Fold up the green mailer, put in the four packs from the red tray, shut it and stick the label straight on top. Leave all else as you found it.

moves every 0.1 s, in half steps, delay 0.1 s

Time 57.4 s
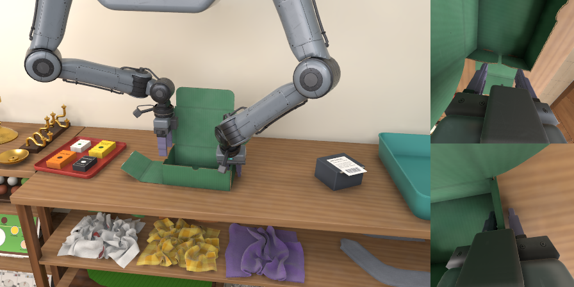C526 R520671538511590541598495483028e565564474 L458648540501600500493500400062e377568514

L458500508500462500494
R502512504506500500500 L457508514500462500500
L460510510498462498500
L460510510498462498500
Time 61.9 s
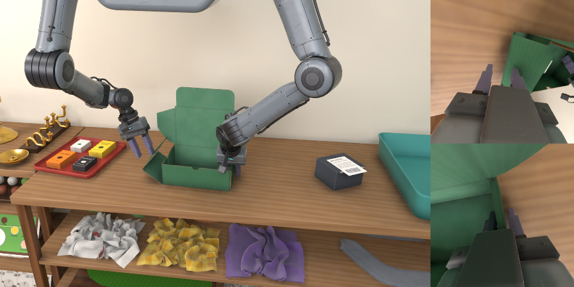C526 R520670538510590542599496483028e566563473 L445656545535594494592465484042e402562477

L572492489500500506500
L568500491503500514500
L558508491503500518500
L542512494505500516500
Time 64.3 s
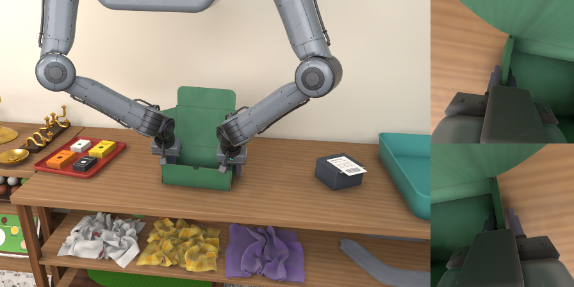C526 R520670538511590542598496483028e566563473 L463668548505589545598503483013e396569495

hold
L496508502502498506509
L496512502502498508500
L496516502502498510500
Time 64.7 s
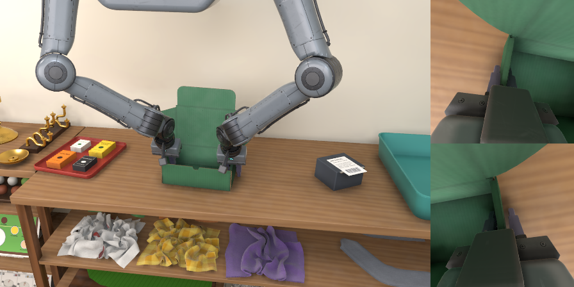C526 R520670538510590542598497483028e566563473 L463669548506589545598502483013e396569495

L494520502503498514500
L492524502505498518500
L494524504505500514513
L494526504505500512500
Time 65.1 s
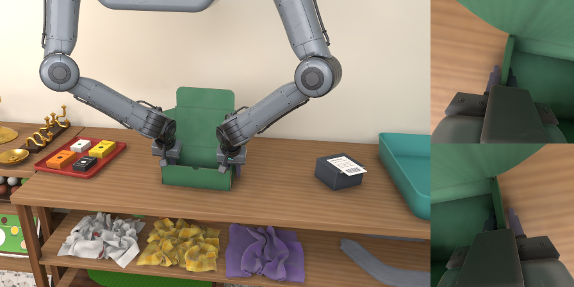C526 R520670538510590542598496483028e565563473 L462670548500589545598508483023e400570496

L494520504
hold
hold
R504492504504500498500 L498500506506498496500
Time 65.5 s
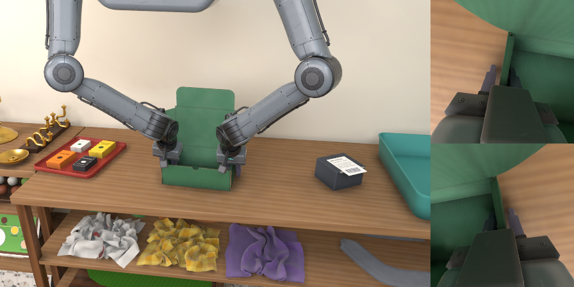C526 R520670538510590542598496483028e566563473 L462671548498590544598511482029e401570496

R506468504502500498500 L500478504504498490500
R502440498490500502500 L502444500492498490500
R497418488476500507500 L504418490478498493500e455486490
R497410484469500512500 L501412486470500497500
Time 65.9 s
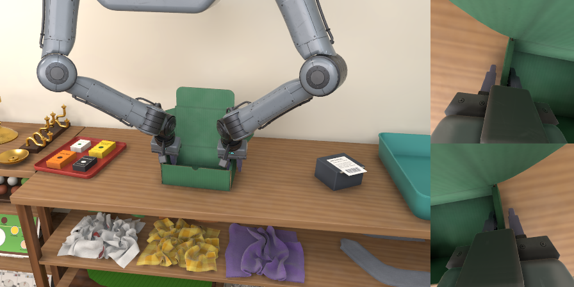C526 R520661537510593536599496483028e572559471 L462662547502592538598505483029e393569494

R503414478467500512503 L493420486468500500525
R528432465470500509500 L471442487468498502500
R554450449476500507506 L446466493468500504540
R569460439478500503500 L424488498472502503540
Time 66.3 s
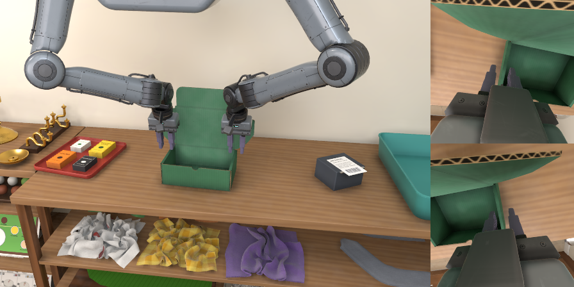C526 R523645533503599517599500484032e577553463 L459648545503598518599500484029e389567493

R577466438480500503500 L408500500478500503540
R568476447484500503500e453482438 L396506503484502503527
R548484460488500501500 L394510505
R527490481 L394512509498502500500
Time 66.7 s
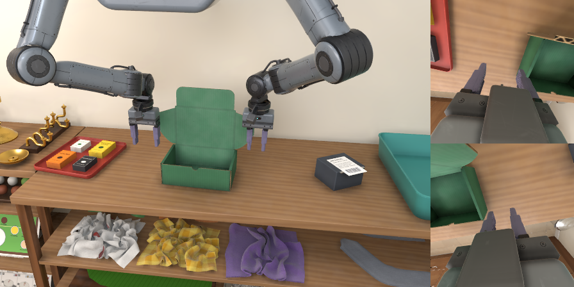C526 R539637519500600502599500484034e568545445 L437647545501600500598499482069e390559475

L395512513500504502500
L397514517500504502500
R498502502 L397516519500504502500
L397516519
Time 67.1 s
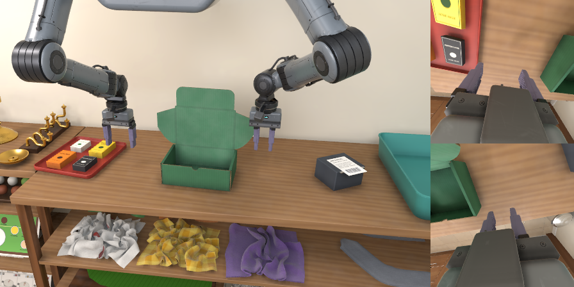C526 R541636518500600500599500484034e567545444 L414650548500600499598500479081e405556467

L397516521502504500500
L397518521502504500500
L399518521500504502500
L399516521
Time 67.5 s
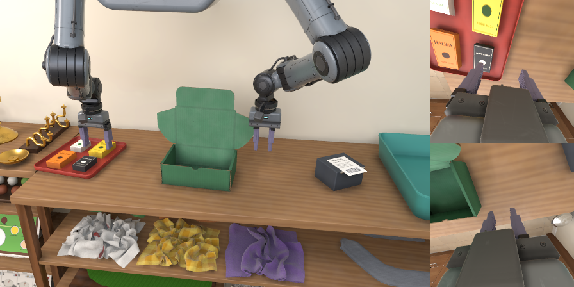C526 R541636518500600500599500484034e567545444 L395653552501600500597499477081e415560473

L399516521500504500500
L399518521500504500500
L401516521
L419512516500502502500
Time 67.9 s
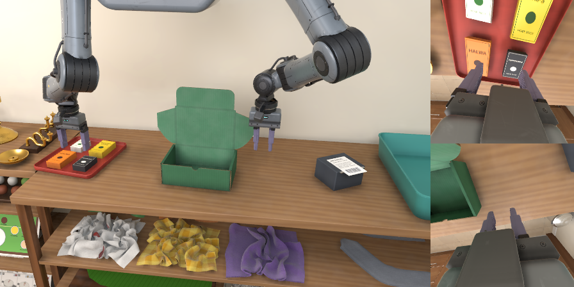C526 R541636518500600500599500484034e567545444 L373657556501600500596499474081e413568486

L444510511
L472506505500502500500
hold
hold
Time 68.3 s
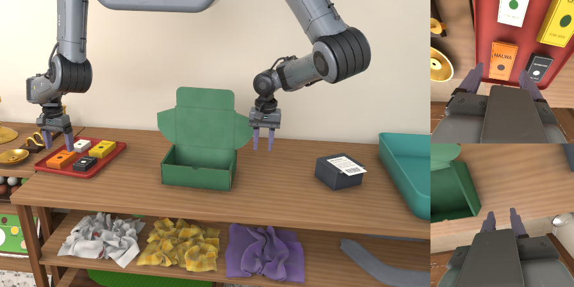C526 R541636518500600500599500484034e567545444 L360659559501600500596500472081e406570494

L500500500
hold
L500510500
L500522498
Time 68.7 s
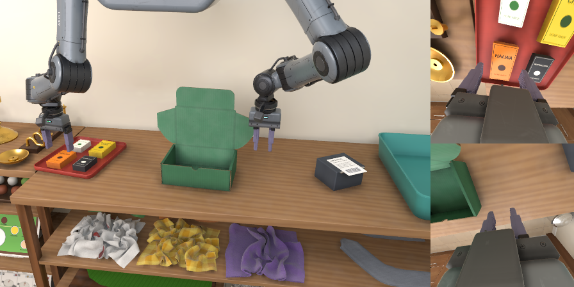C526 R541636518500600500599500484034e567545444 L360659559500600500596500472081e406570494

L500536498
L500544498500498500500
L500540500
L502532500500500500497
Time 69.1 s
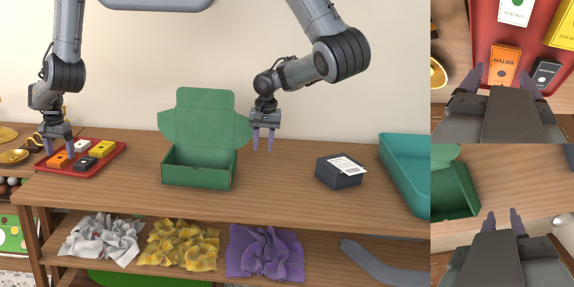C526 R541636518500600500599500484034e567545444 L360668559500600500596500473081e401570494

L500520500
L500508500
L500502500500500500497
hold
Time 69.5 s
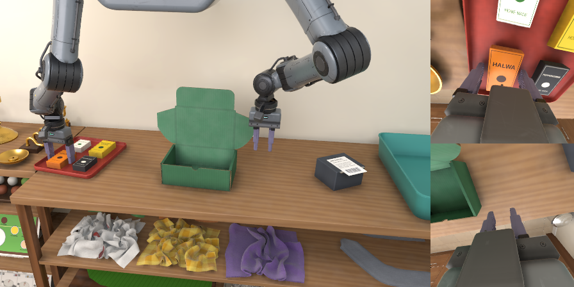C526 R541636518500600500599500484034e567545444 L360671559500600500596500473075e400570495

L500500500500500502497
hold
L500500500500500500497
hold
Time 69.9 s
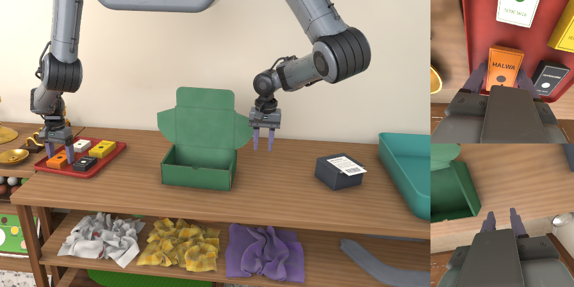C526 R541636518500600500599500484034e567545444 L360671559500600500596500473069e400570495

L500500500500500500497
hold
L500500500500500500497
hold
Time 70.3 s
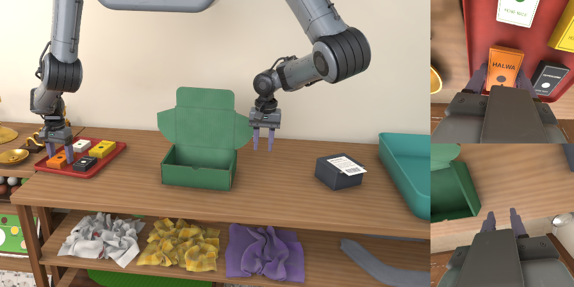C526 R541636518500600500599500484034e567545444 L360671559500600500596500473063e400570495

L500500500500500500497
hold
L500500500500500500497
hold
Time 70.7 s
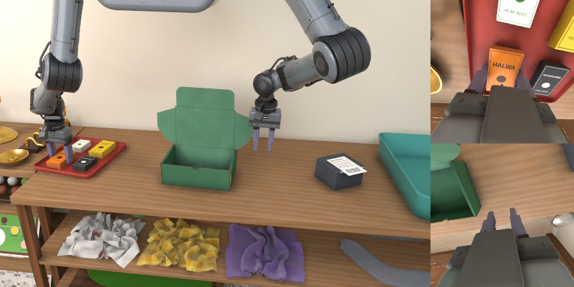C526 R541636518500600500599500484034e567545444 L360671559500600500596500473058e400570495

L500500500500500500497
hold
L500496500
L500476500
L504452500
L520430497
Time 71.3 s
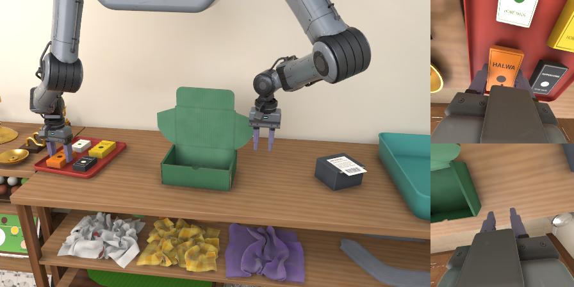C526 R541636518500600500599500484034e567545444 L360667559500600500596500473058e402570493

L542422492500498500500e569498481
L573444484e570488467
L599472479498496500500e549476446
L607486477e521468433
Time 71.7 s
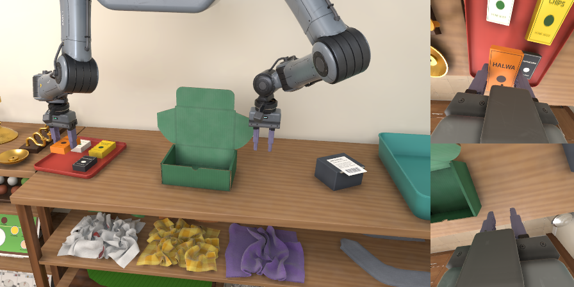C526 R541636518500600500599500484034e567545444 L372654557500600500597500474057e415567485

L605488479500496500500e489464430
L607488481e471462435
L607488481500496498500e463464446
L609486481502496498500e452470460
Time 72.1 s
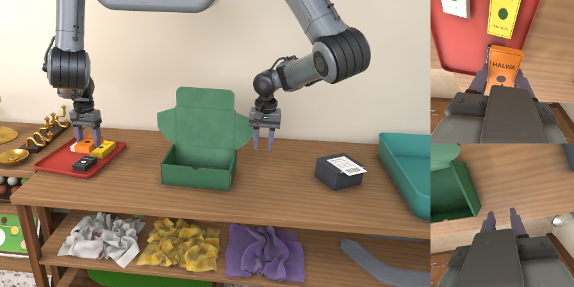C526 R541636517500600500599500484034e567545444 L396651552499600499597501477057e409559471

L609486481502496498500
L611488481500496498500
L613488483
L611490487500498500500
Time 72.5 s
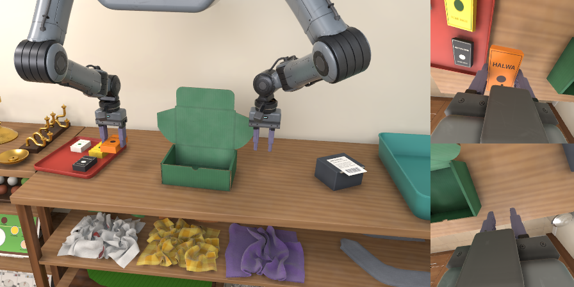C526 R541636517500600500599500484034e567545444 L420649547500600500598500480057e393556470

L612492489500496500500
L612494489
L613496487498498498500
L613498485
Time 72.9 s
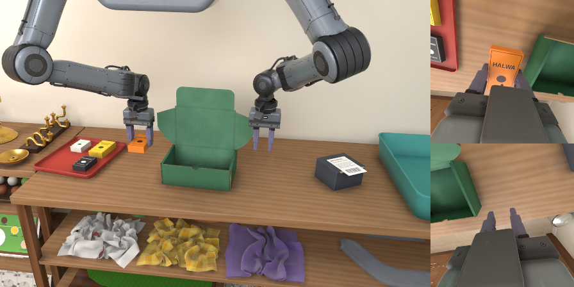C526 R541636518500600500599500484034e568545444 L444647545499600500598501482057e385564488

L613498485
L609500483
L609500483
L611502483500500500500
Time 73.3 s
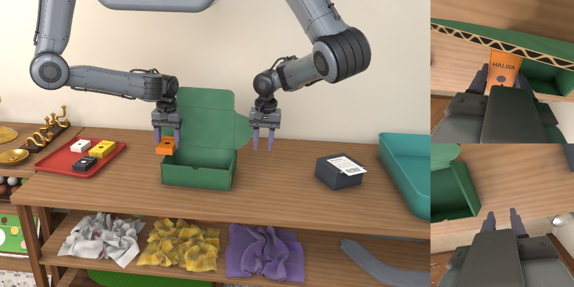C526 R541636518500600500599500484034e567545444 L468647541500600500598500483057e395572504

L611502483
L611500483
L603500483
L582500488
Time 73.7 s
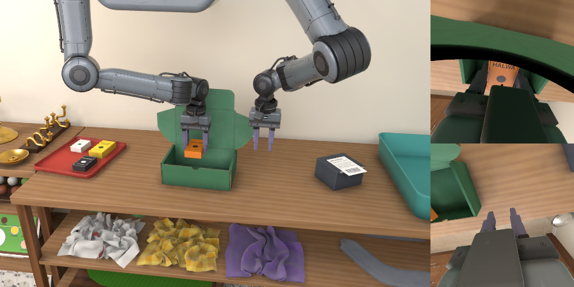C526 R541636518500600500599500484034e567545444 L493648538499600500599501483057e415574511

L554500491
L524500497
hold
L500498500
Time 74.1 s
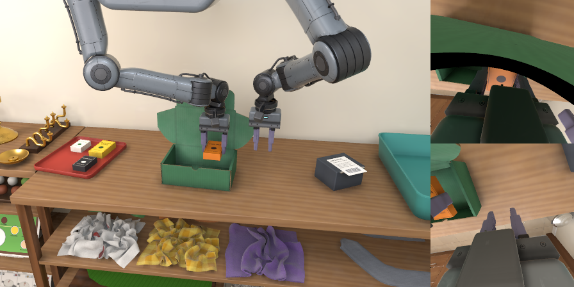C526 R541636518500600500599500484034e567545444 L503648536499600500599500483057e422573512

hold
hold
Le490502504
Le484504511
